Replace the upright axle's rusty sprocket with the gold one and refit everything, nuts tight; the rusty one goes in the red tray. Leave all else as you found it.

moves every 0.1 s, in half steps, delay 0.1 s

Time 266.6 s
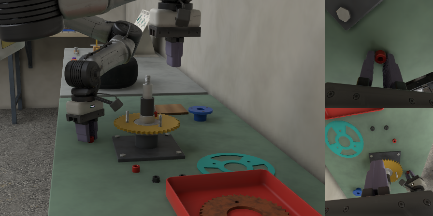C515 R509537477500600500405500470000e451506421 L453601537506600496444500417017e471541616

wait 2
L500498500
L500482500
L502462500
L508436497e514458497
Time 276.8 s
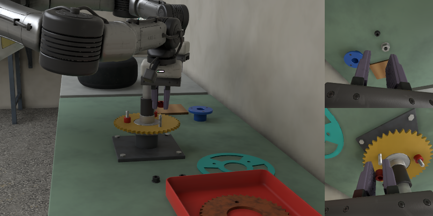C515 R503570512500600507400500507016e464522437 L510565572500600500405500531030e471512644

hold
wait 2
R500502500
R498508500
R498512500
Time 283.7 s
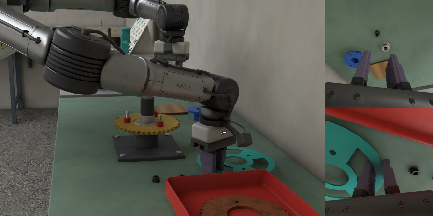C515 R533594482500600500425500433017e466528440 L510565572500600500405500531030e471512644

R496402502500498500500
R490402505500496500500
R481400510500494500500e494452481
R469402515500490500500e492448479
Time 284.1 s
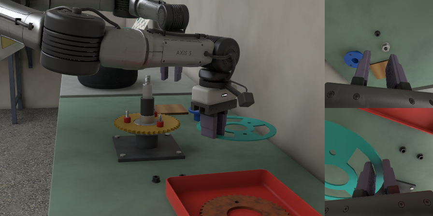C515 R531572483501600500427500431017e465518436 L510565572500600500405500531030e471512644

R454408523500486502500e488460479
R439418528500482502500e484470478
R423428536500476500500e481468476
R412442541500472502500
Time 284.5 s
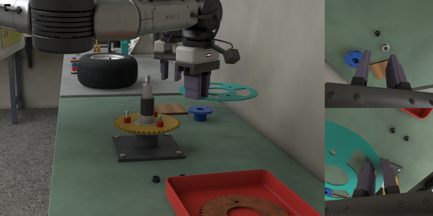C515 R518553490501600500438500422017e461510431 L510565572500600500405500531030e471513644

R404456546500470502500
R402472548502468502500
R404500548502468502500
R414530543500472502500
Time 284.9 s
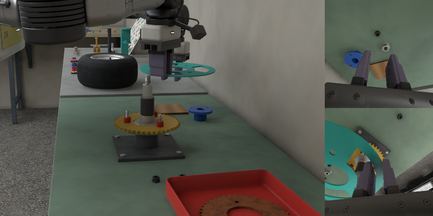C515 R497547500501600500458500409017e459508428 L510565572500600500405500531030e471513644

R435562531500480502500
R460582520502488500500
R481588510502494500500e496534498
R492582503
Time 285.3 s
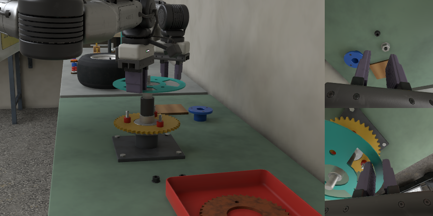C515 R487563505500600500468500405017e458516428 L510565572500600500405500531030e471512644

R500560500
R500536500
R500516500
R500506500
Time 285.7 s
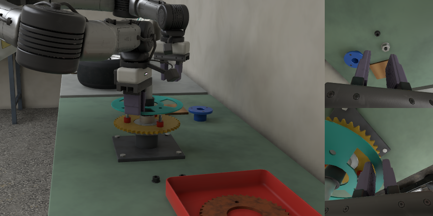C515 R487572505500600500468500405017e458520429 L510565572500600500405500531030e471512644

hold
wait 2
R500506502
R500514502500500502500
R500516500
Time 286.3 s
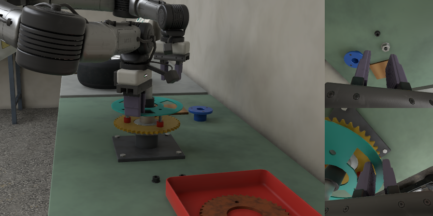C515 R487574505500600500468500405017e458521429 L510565572500600500405500531030e471512644

R500512500
R500510500
R502508500
R500506500
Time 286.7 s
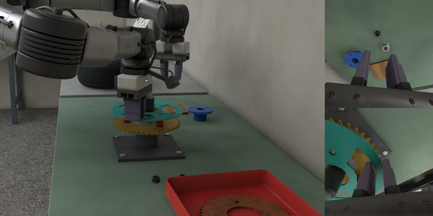C515 R487576505499600500468500405017e458522429 L510565572500600500405500531030e471512644

R500502500
hold
hold
R500506500
R500510500
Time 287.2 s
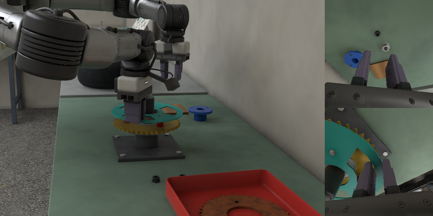C515 R487577505499600500468500405017e458522429 L510565572500600500405500531030e471512644

R500512502
R500510502
R500506500
R500502500498500500517
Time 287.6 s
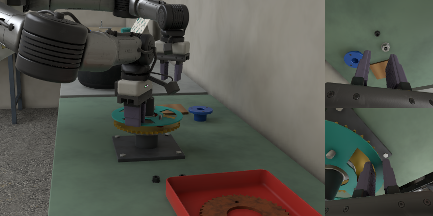C515 R487579505499600500468500405017e458523429 L510565572500600500405500531030e471512644

hold
hold
hold
hold
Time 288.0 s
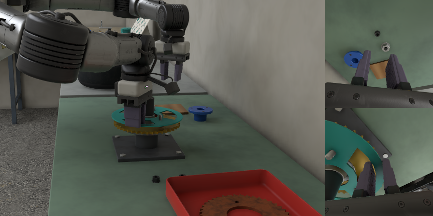C515 R487579505499600499468499405022e458523430 L510565572500600500405500531030e471512644

hold
R500498500
R500482500
R502462498500500500496
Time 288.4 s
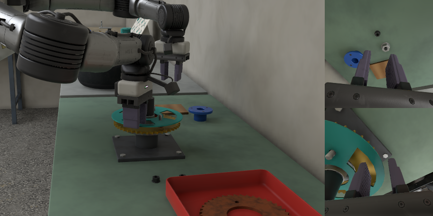C515 R487579505499600499468499405034e458522430 L510565572500600500405500531030e471512644

R515454486
R529462473502500502500
R548488457
R566514441500500504500
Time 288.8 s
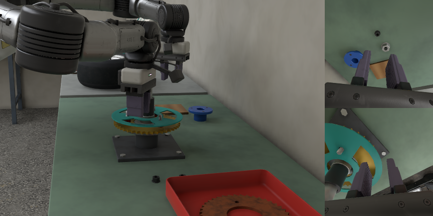C515 R492571501499600500468500405030e456519427 L510565572500600500405500531030e471512644

R579530429500500504500
R585534425502500504500
R583540425502500504500
R573550432500500504500e509510511
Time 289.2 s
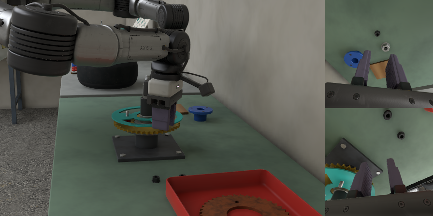C515 R509577485495600502468500405030e455521426 L510565572500600500405500531030e471512644

R551566452500500502500
R530574475
R511562491
R502540498
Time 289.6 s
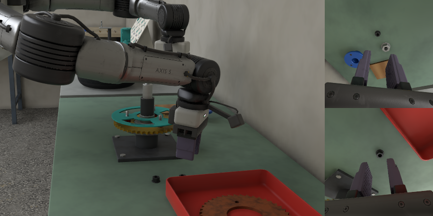C515 R519591476493600502468500405030e457526429 L510565572500600500405500531030e471512644

R500518500
R500506502
R500502502
hold
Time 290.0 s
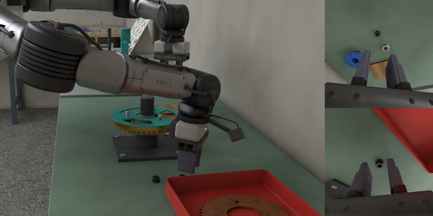C515 R519595476494600502468500405030e457527430 L510565572500600500405500531030e471512644

hold
R500516500
R500530500
R498532500
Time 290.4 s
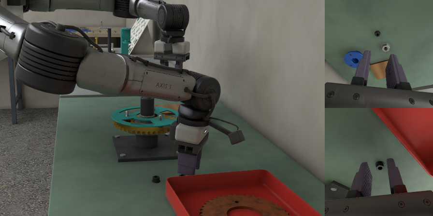C515 R519598476493600502468500405030e457528431 L510565572500600500405500531030e471512644

R500526498500500500477
R500516498
hold
hold
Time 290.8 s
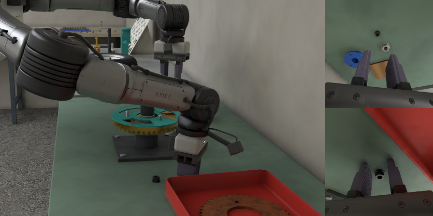C515 R519602476493600502468500405023e458530431 L510565572500600500405500531030e471512644

hold
hold
R500496500
R500478500
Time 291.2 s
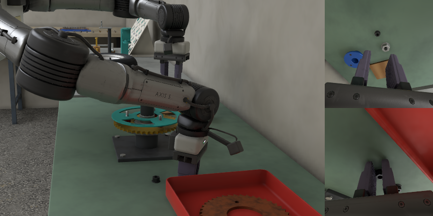C515 R519601476493600502468500405014e457530431 L510565572500600500405500531030e471512644

R500454504
R494428519500494500500e503464492
R488410537500486500500
R479412565500476502500
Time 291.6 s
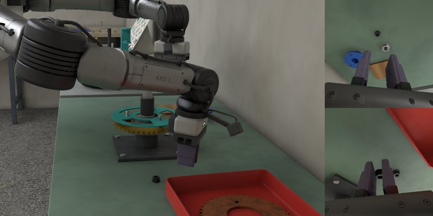C515 R517587480494600502473500404014e458523429 L510565572500600500405500531030e471512644

R471426587500466502500
R466432600500462500500
R466436598500462500500
R469442590500466502500e537474542
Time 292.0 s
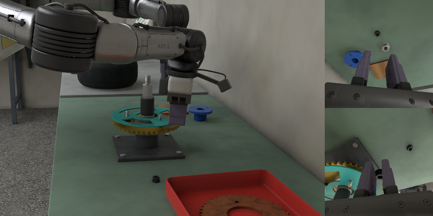C515 R510571501494600500500500400014e464519436 L510565572500600500405500531030e471512644

R474452579500470502500
R480482562500476500500
R484514544500482500500
R490530523
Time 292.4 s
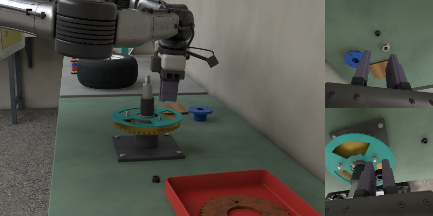C515 R506566515493600498519499402014e470517444 L510565572500600500405500531030e471512644

R497528506502498500500
R502518500
R502508498
hold
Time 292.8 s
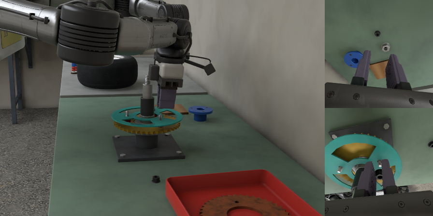C515 R506571516493600499520500402014e470519444 L510565572500600500405500531030e471512644

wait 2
R500502500
R500508500
R500512500
R500512500
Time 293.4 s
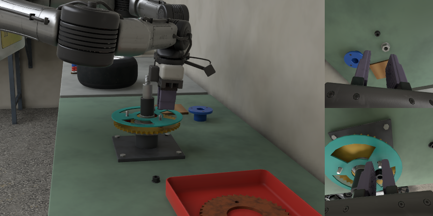C515 R506572515493600499520500402014e470520444 L510565572500600500405500531030e471512644

R500510500
R500510500
R500510500
R500512498
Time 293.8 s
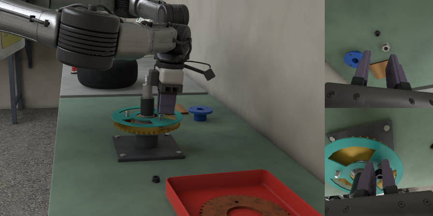C515 R506574515493600499519500402014e470521444 L510565572500600500405500531030e471512644

R500512498
R500512500
R502512500
R502506500
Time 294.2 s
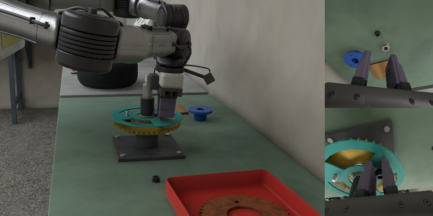C515 R506577515493600499520500402014e470522445 L510565572500600500405500531030e471512644

hold
hold
R502500496500546500500
R501500490500592500500e490502485
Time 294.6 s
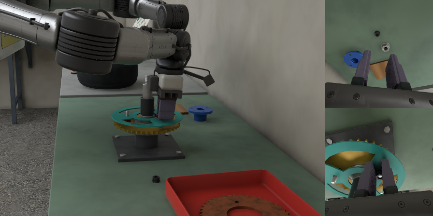C515 R505577515493600500506500400014e469523444 L510565572500600500405500531030e471512644

R497500488500608500500e488504483
R495500488500610500500e486506481
R493500491500610500500e486506481
R491500493500610500500e486506481
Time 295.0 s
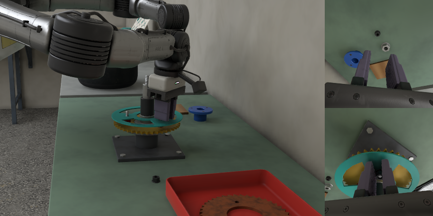C515 R505577513495600505430500429014e467524440 L510565572500600500405500531030e471512644

R491500495500610500500e486508483
R489500495500610500500e486508485
R488500497502608500500e489508489
R490500499502602500510
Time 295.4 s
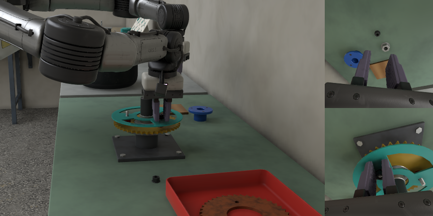C515 R503577512501600507400500504014e464525437 L510565572500600500405500531030e471512644

R492500501500564502509
hold
R500500500500502500500
R500500500
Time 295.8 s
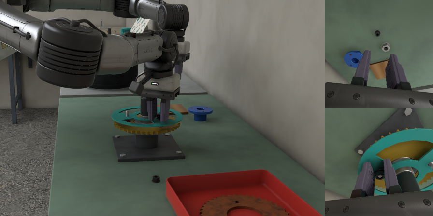C515 R502577512502600506405500532024e463526437 L510565572500600500405500531030e471512644

hold
R500500500500492500500
R506500499500454500500
R510500499500412500500
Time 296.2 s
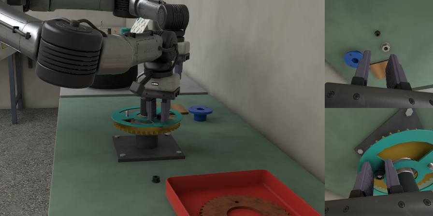C515 R502577512502600507402500518023e463526437 L510565572500600500405500531030e471512644

R510500501500394500500
R510500503500390500500
R509498505500390500500e516484516
R509498507500390500500
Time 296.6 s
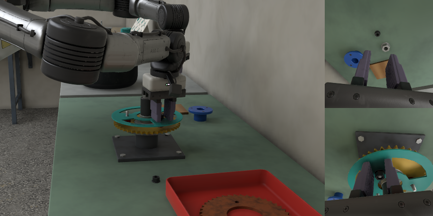C515 R504577513496600506420500440023e466524439 L510565572500600500405500531030e471512644

R509500507500390500500
R505500510500390500500
R501500512500390500500
R501500510500398500484e514488519
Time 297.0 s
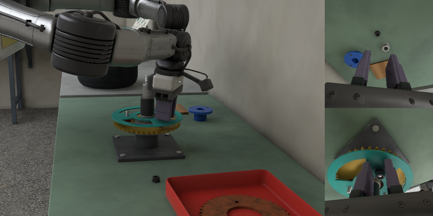C515 R505577515492600501491500400023e469523443 L510565572500600500405500531030e471512644

R501500506500436500500
R500500502500478498500
hold
R500500500500500500500
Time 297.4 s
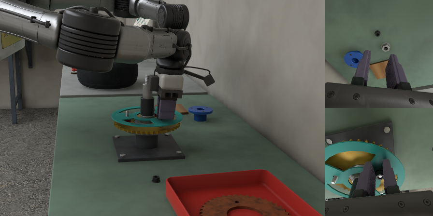C515 R506577515493600498520500402015e470521445 L510565572500600500405500531030e471512644

hold
R500500498500508500500
R499500494500546500500
R499500490500588500500
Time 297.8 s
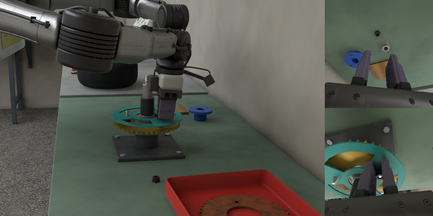C515 R506577515493600500505500400014e470522444 L510565572500600500405500531030e471512644

R497500490500606500500
R495500490500610500500e486504479
R493500491500610500500e486502479
R491500493500608500500e486504481
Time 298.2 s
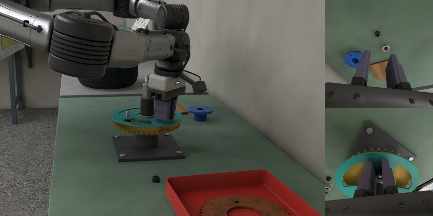C515 R505577513495600505430500429014e467524440 L510565572500600500405500531030e471512644

R489500495500608500500
R490500497500610500500
R488500499502610500500
R488500501502602500510
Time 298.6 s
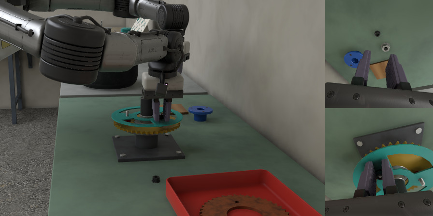C515 R503577512501600507400500504014e464526437 L510565572500600500405500531030e471512644

R492500501500564500509
R498500500500522500500
hold
R502500500500492500500
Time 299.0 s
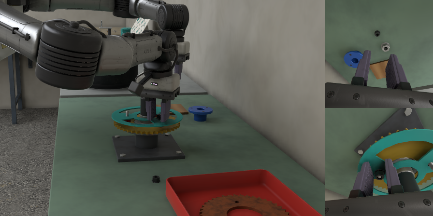C515 R502577512503600507405500532024e463527436 L510565572500600500405500531030e471512644

R504500500500452502500
R508500499500412502500e509486507
R512500501500394500500e511484509
R512500503500390500500e514488515
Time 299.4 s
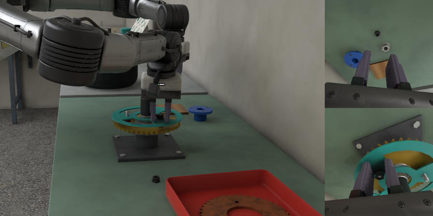C515 R503577512498600507403500478023e465525438 L510565572500600500405500531030e471512644

R509500505500390500500e514492517
R507500507500390500500e514492517
R507500509500390500500e514492517
R505500510500390500500e514492519
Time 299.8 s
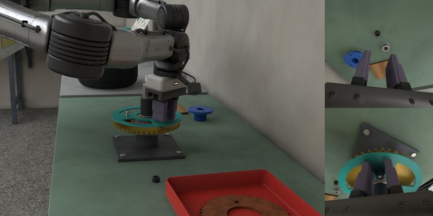C515 R505577513493600503452500413023e468523442 L510565572500600500405500531030e471512644

R503500510500390500500e514490519
R501500510500398500484
R499500508500436500500
hold
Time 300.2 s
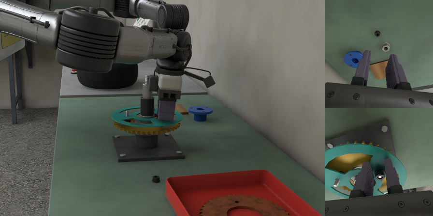C515 R505577516493600498519500402019e470522445 L510565572500600500405500531030e471512644

hold
R500500500
hold
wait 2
R500500496502546500500
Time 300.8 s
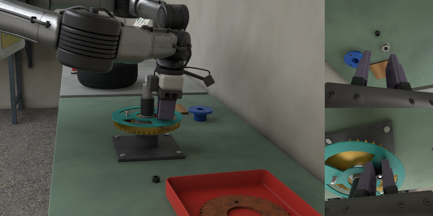C515 R505577515493600498519500402014e470522445 L510565572500600500405500531030e471512644

R501500490502592500500
R499500488500608500500
R497500488500610500500e486506481
R493500491500610500500e486500479
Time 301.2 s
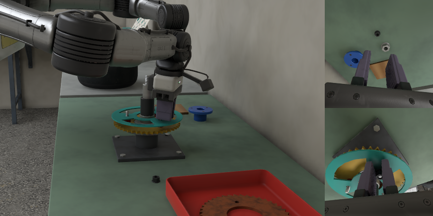C515 R505577514493600503456500410014e467524441 L510565572500600500405500531030e471512644

R491500493500610500500
R491500493500610500500
R489500495500610500500
R490500497500608500500
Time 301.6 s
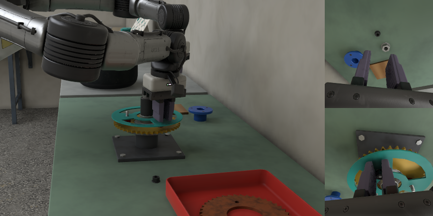C515 R503578512498600507404500473014e464525437 L510565572500600500405500531030e471512644

R490500499500602500510
R492500501500564500509e498498496
Re500494498
hold
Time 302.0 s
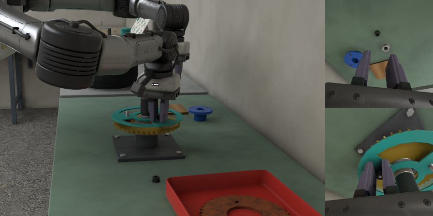C515 R502577512503600507405500532020e463526436 L510565572500600500405500531030e471512644

R500500500500492502500
R506500499500454500500
R510500499500412500500
R510500501500392500500
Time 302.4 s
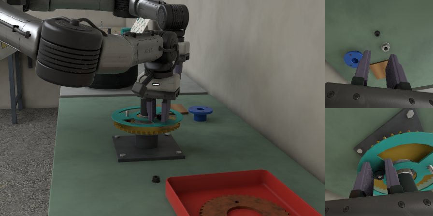C515 R502578512501600507400500508023e464525437 L510565572500600500405500531030e471512644

R510500503500390500500
R511500505500390500500
R509498507500390500500e516484516
R507500509500390498500
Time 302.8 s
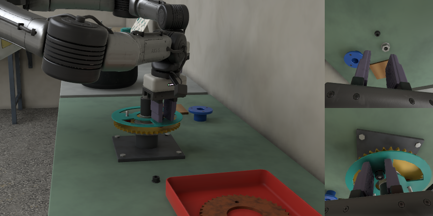C515 R505578513495600505427500432023e467523440 L510565572500600500405500531030e471512644

R505500510500390498500
R503500512500390500500
R501500510500398500484
R501500506500436500500
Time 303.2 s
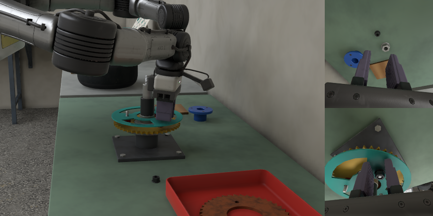C515 R506577515493600500501500400023e470522444 L510565572500600500405500531030e471512644

R500500502500478500500
hold
hold
hold
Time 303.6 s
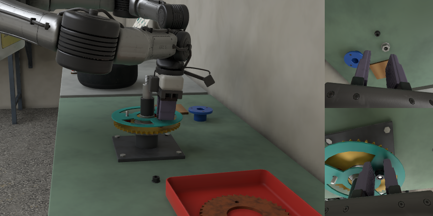C515 R506578515493600499520500402015e470522445 L510565572500600500405500531030e471512644

R500500498500508500500
R499500494500546500500e495496490
R499500490500588500500
R497500488500608500500
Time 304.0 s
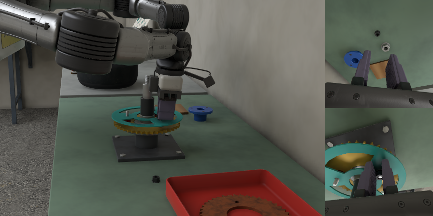C515 R506578515493600501495500400014e469522443 L510565572500600500405500531030e471512644

R495500490500608500500
R493500491500608500500
R491500493500610500500e486502481
R489500495500610500500
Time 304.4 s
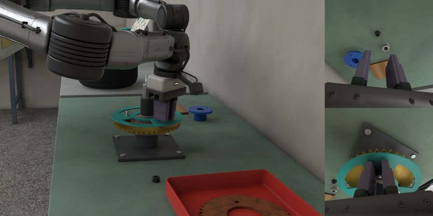C515 R505578513496600506423500436014e466524439 L510565572500600500405500531030e471512644

R490500497500610500500
R488500499500610500500
R488500501500602500510
R492500501500562500509
